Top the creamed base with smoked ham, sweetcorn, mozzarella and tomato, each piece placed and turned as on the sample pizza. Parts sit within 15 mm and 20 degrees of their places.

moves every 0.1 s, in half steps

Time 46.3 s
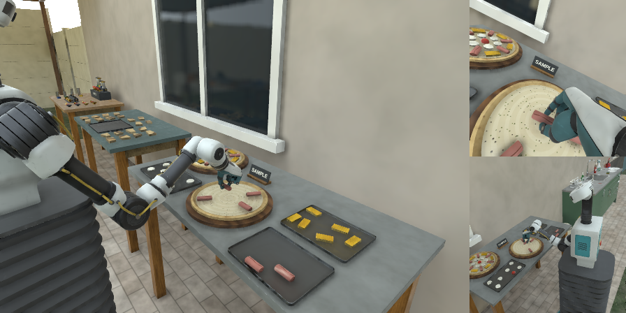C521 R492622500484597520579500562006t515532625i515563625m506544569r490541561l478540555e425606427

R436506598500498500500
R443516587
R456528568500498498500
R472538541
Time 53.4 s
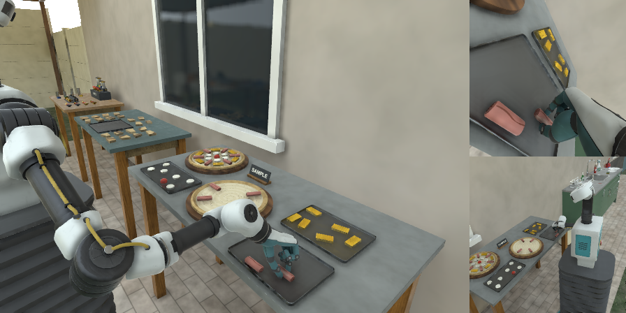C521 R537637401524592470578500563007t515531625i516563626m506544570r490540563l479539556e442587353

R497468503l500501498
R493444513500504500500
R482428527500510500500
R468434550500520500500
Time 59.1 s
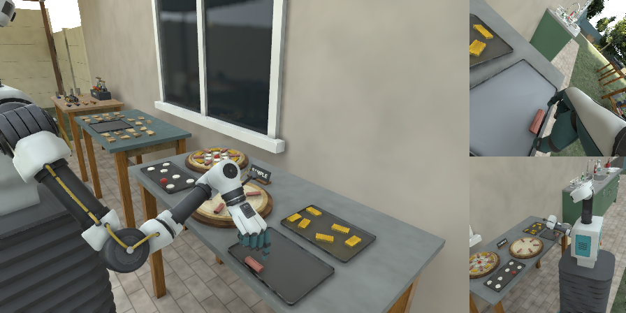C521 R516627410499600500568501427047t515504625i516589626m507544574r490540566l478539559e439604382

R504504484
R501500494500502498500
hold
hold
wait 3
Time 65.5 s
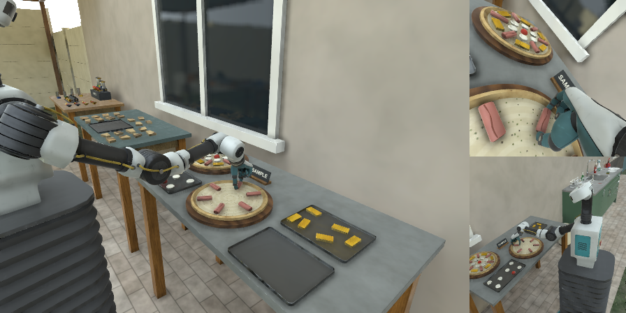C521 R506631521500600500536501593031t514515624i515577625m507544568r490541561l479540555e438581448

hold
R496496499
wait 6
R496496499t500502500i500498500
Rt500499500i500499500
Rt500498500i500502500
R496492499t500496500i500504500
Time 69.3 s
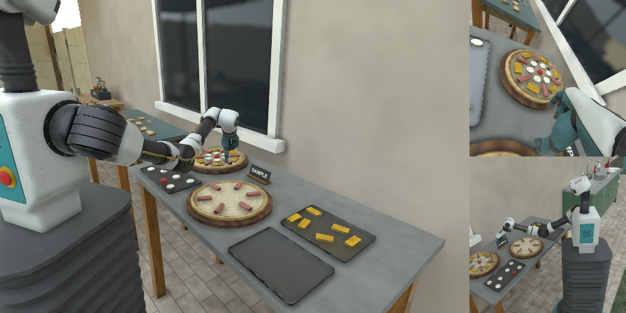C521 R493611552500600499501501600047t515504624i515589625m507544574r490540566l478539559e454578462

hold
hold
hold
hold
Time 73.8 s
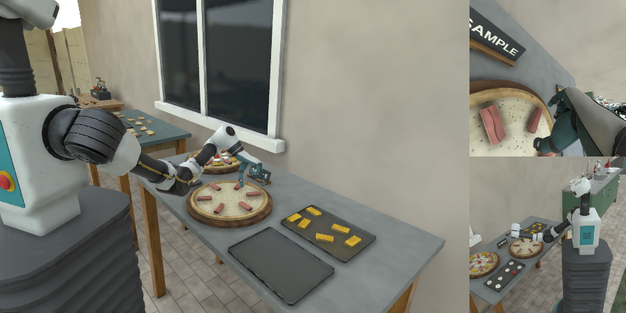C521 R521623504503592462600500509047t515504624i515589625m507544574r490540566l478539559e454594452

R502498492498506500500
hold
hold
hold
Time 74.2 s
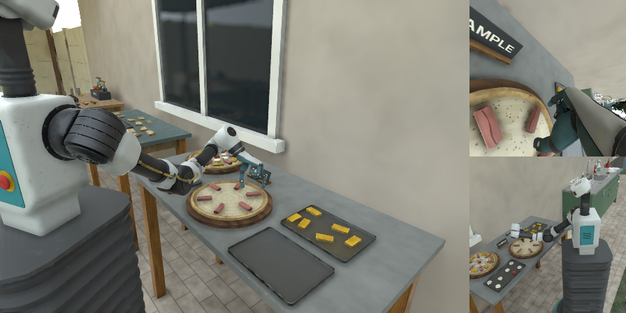C521 R521624503502592461600500506047t515504624i515589625m507544574r490540566l478539559e454593453

R496500501500486500500
R494506501500472500500
R492522500500476500500
R494532499t500505500i500494500
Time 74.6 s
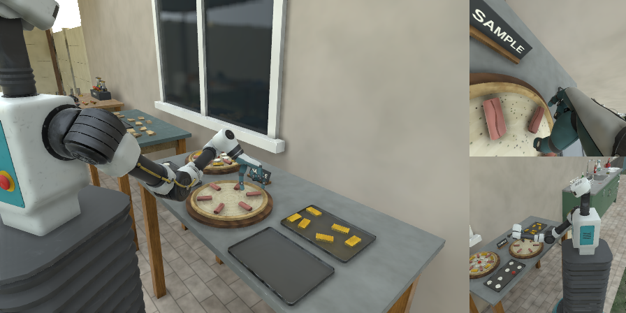C521 R521627503507592461598500519047t515505624i515588625m507544574r490540566l478539559e453597450

R496532499
R498522500t500505500i500494500
R498510500t500504500i500499500
Rt500504500i500501500
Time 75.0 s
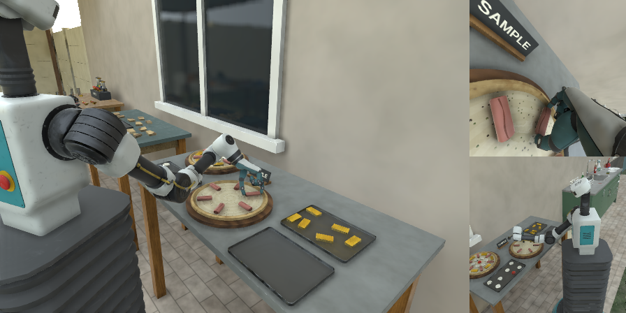C521 R521631503507592461598500519038t515511624i515583625m507544574r490540566l478539559e452598449

Rt500504500
R497496497
Rt500504500
Rt500502500i500496500m500500499
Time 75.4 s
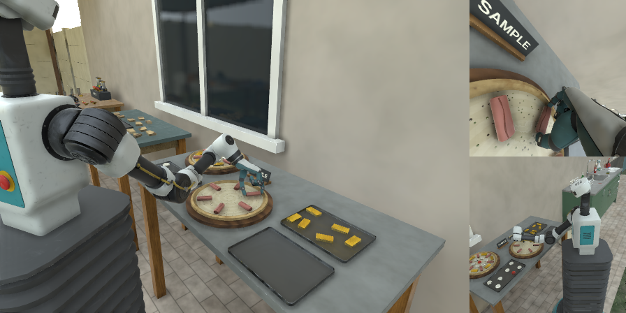C521 R521631503507592461598500519036t515514624i515585625m507544574r490540566l478539559e452598449

R498492500502500500500t501502500i501494500m500500497r500500498l501500498
R498484500504500501500t501503500r500500497
R499480496510500500500t500504500m500500497r500500497l501500497
R499484494518500502500i500496500m500500497r500500497
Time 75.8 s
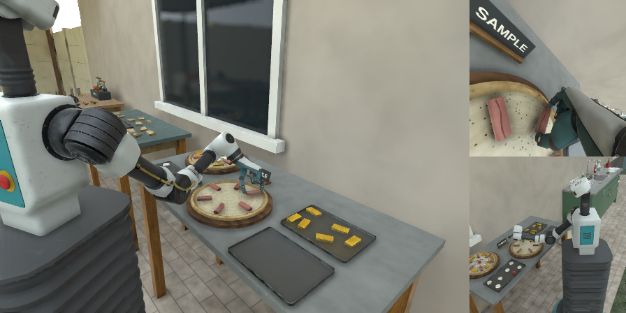C521 R521629503507594466598500519035t515514625i515582625m507544571r490540563l479539557e452599448

R500490492527502506500r500501498l500501498
R500490492533502508500t500504500i500496500m500500498r500501498
R500492490536502506500
R498494489536504506500
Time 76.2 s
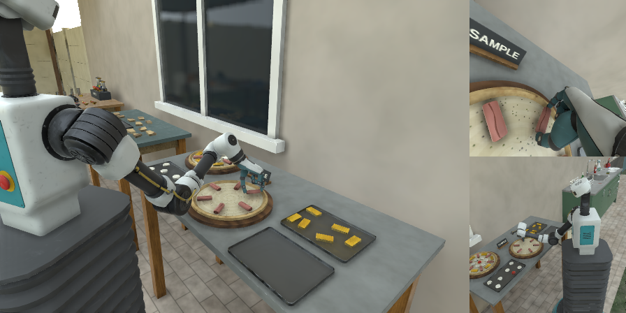C521 R521629502502599487598500518034t515514625i515582625m507544568r490541561l479540555e454604441

R498496491536504506500t500505499i500496500
R498496491536502506500
R498498489537502507500
R498498489537502507500
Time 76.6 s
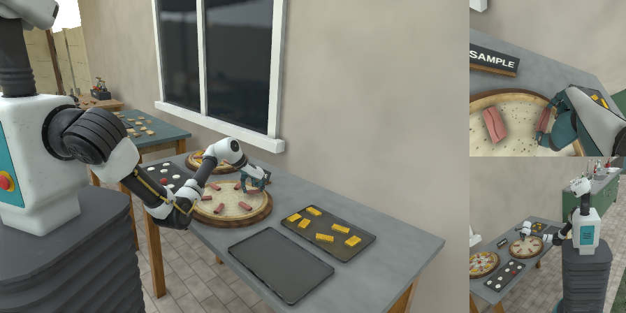C521 R521629502498599512599500516033t515515624i515581625m507544568r490541561l479540555e456610430

R498498491536502506500
R500500492534502506500
R499502494528502504500
R499504494524502503500i500495500
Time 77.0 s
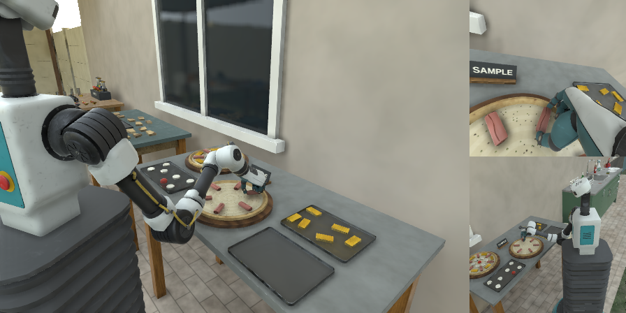C521 R521629501495594533599500514032t515516624i515581625m507544568r490541561l479540555e458614419

R497506495516502502500
R497510497510500502500
R498510500
hold
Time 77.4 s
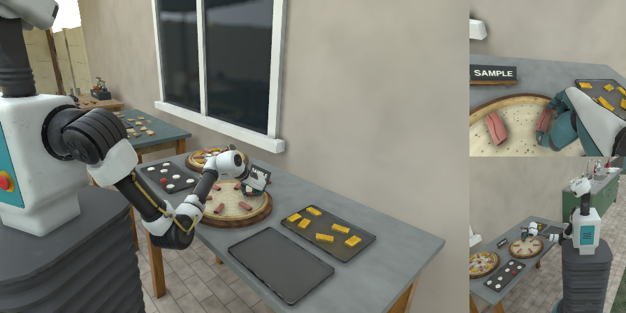C521 R521632501494592539599501514032t515516624i515580626m507544568r490541561l479540555e459615414

hold
hold
hold
hold
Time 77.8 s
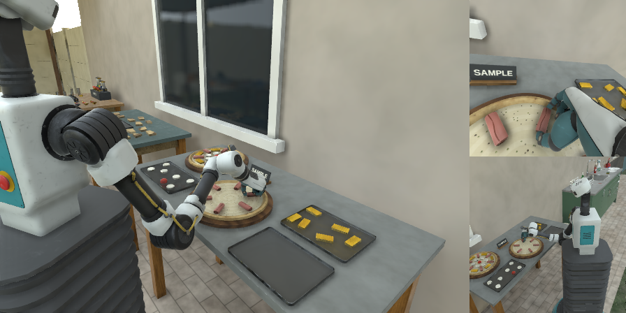C521 R521632501494592539599501514032t515516624i515580626m507544568r490541561l479540555e459615414

Rt500505500i501496500
hold
R498496500
hold
hold
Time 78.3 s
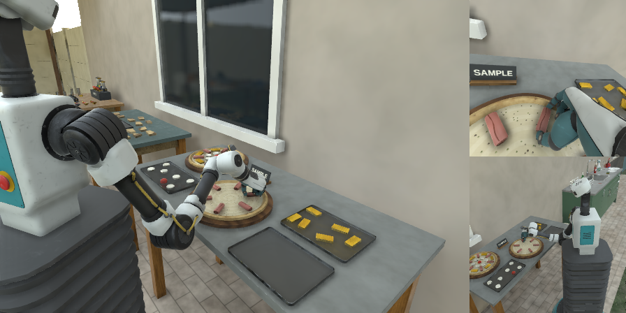C521 R521632501494592538599501514031t515516624i515580626m507544568r490541561l479540555e459615414

R498498500t500502500i500498500
R498498500500500498500t500499500i499500500
Rt500498500i500502500
R498492500t500496500i500504500
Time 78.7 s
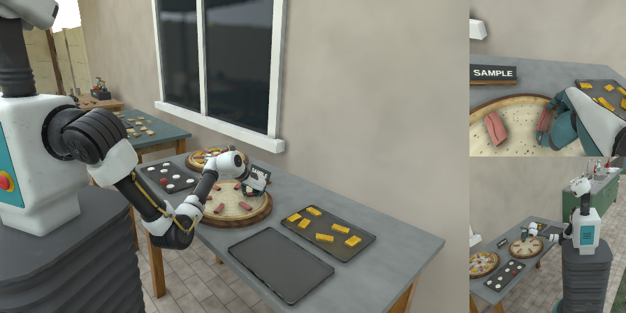C521 R521632501495592539599500514033t515515624i515581626m507544568r490541561l479540555e459615414

R499476498t500491500i501508500m500500502r500500501l500500501
R505458497t500493500i500505500m500500504r500500502l500500502
R529452488494492499500m500500504l500499503
R558454479488486497500t500508500i499495500m500500504r500499504l500499504
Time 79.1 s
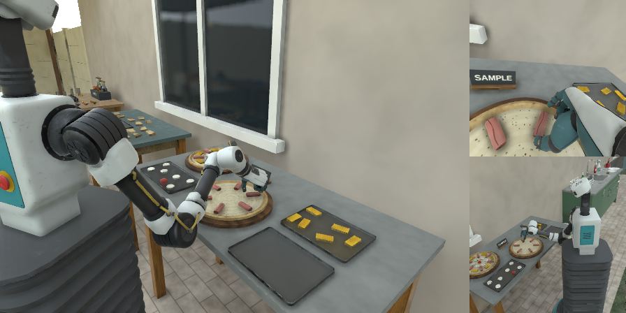C521 R523626500494592538599500516043t515508624i515587626m507544572r490541563l478540557e462613414

R583466470482480496500t500513500i500490500
R594478466481478495500i500490500
R596490465481476495500t500503500i500489500
R596492465481476494500t500502499i500496499m500500499r500500499l501500499
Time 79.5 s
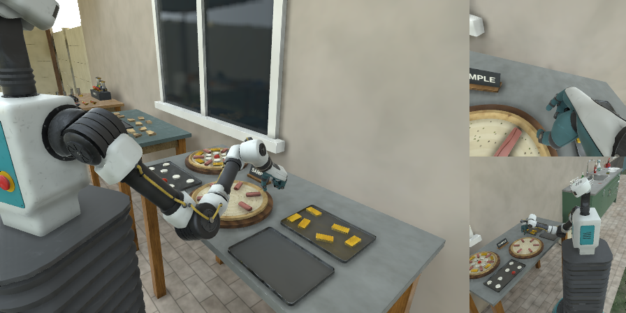C521 R541622493492597525595500530026t515519624i515576626m507544574r490540566l478539560e478604411

R596494465481476492500t500501500i500496500m499500500r499500500l501500500
R596498465482476490500t500503500i500498500
R594506464482476490500i500495499m500500499l500500499
R592512466484478490500i500499500m500500501l500500499
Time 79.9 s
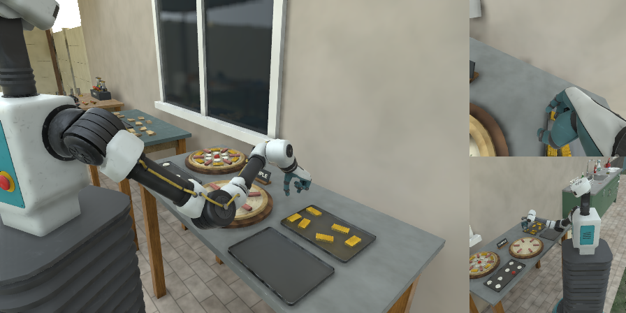C521 R558622487494599512590500544022t515521624i515572626m506544574r490540566l479539560e488595412

R579518469486482491500m500500501l501500500
R561520475488484491500l500500501
R543518481492488492500
R530512486495492495500
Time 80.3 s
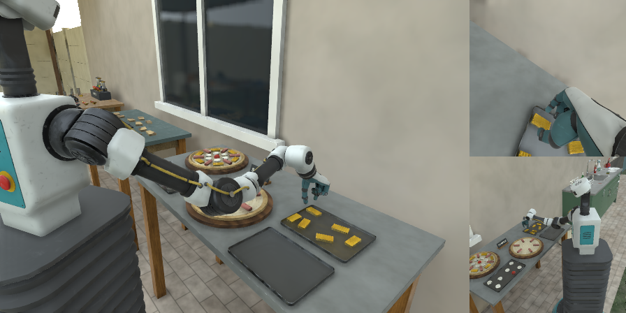C521 R575627481498600502583500556021t515522624i515572626m506544574r490540566l478539560e492588417

R516508491497496495500
R507502496499498498500
hold
hold
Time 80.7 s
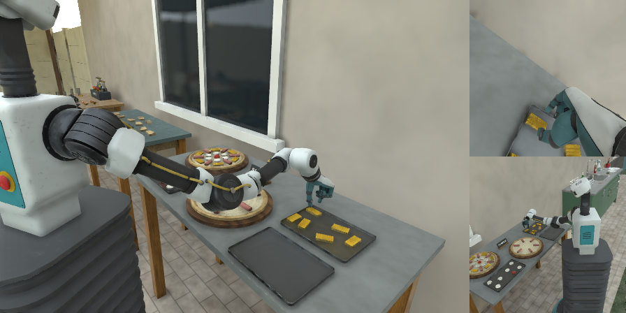C521 R578629479500600500582500557021t515522624i515572626m506544574r490540566l478539560e492586418

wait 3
R494496499
hold
hold
R497494497
hold
hold
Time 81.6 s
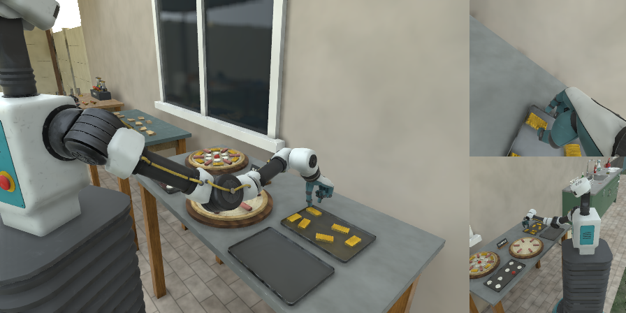C521 R577629479500600500582500557021t515522624i515572626m506544574r490540566l478539560e492587418

R495520497
R493540494t500505500i500494500
R493548494
R497530497i500494500
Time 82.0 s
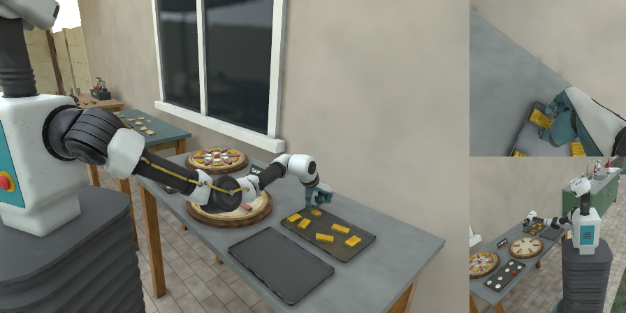C521 R577635479500600500582500557015t515526624i515568626m506544574r490540566l478539560e491588418

R496514499t500504500i500494500
Rt500504500i500499499r501500500
Rt500502500i500496499l501500499
R496498499t500503499i500494498m500500497r500501498l501500498
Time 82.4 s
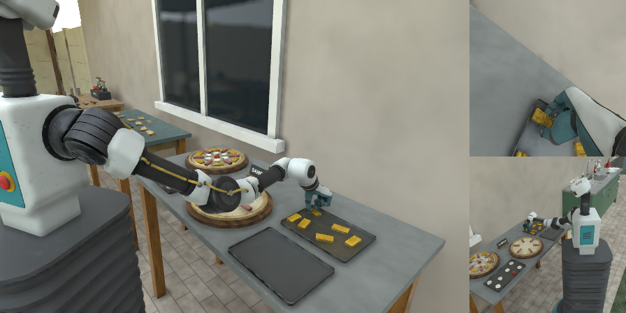C521 R577637479500600500582500557012t515528625i515566625m506544575r490540566l479539560e491589419

Ri501493499r500500497l501500497
Rt501504499i501494499m500500497r500500497
R496488499m500500497r500500497l500500498
R496476499i500496499m500500497l500501498
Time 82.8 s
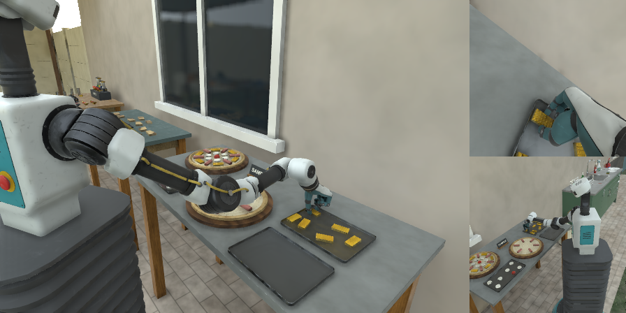C521 R577637479500600500582500557012t515527624i515564625m506544571r490540563l479539557e491589419

R491454502
R480434508
R456428521500498500500
R430436537500496500500
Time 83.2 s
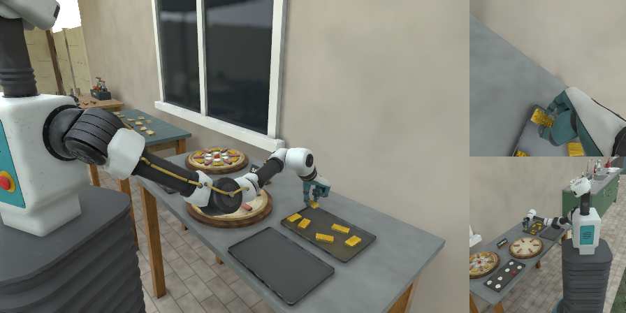C521 R574627481500600500582500558012t515527624i515564625m506544569r490540561l479540555e491589416

R408456553
R398474561500496500500
R395490562500496500500
R396494560500496500500
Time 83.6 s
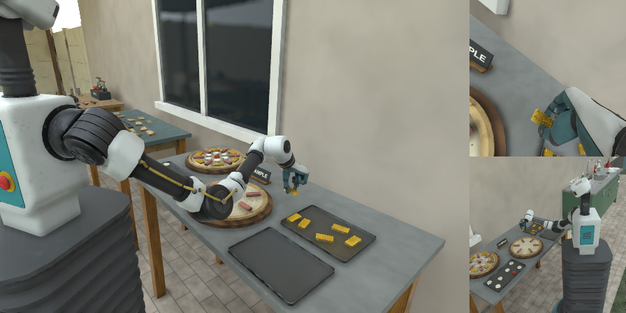C521 R555621492500600500580499560012t515527624i515564625m506544569r490540561l479540555e484596419

R396496560500496500500
R394496560500496502500
R394500560500496502500
R396502560500496500500
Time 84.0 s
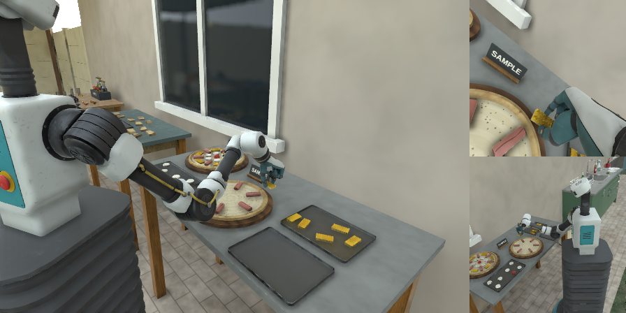C521 R535622505500600500579500562012t515527624i515564625m506544569r490540561l479540555e471602429

R405510554500496500500
R419522547500496500500
R446534531
R470542516
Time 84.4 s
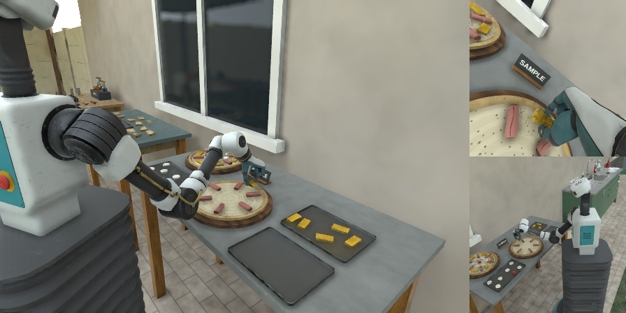C521 R519626514500600500577500563012t515527624i515564625m506544569r490540561l479540555e459605436

R489536504
R496524499
R498510500t499505499m500500499r500501499
hold
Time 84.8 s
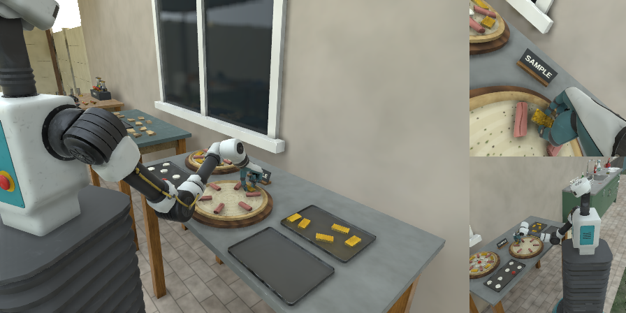C521 R518632515500600500577500563012t515527624i515564625m506544569r490541561l479540555e457607435

hold
hold
hold
R499498498t500502500i500498500
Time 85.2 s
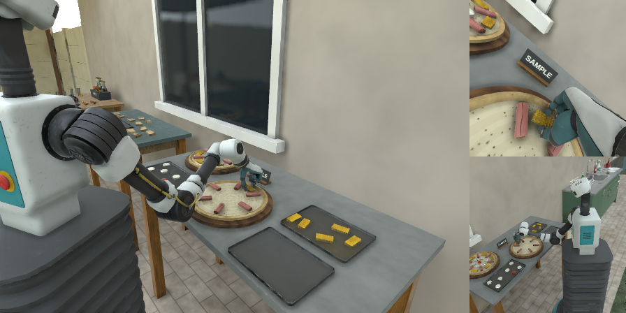C521 R518632515500600500577500563012t514527624i515564625m506544568r490541560l479540555e457606435

Rt501500500i500499500
Rt500498500i500502500
R496490499t500496500i500504500
R499474498t500494500i500508500m500500502r500500501l500500501
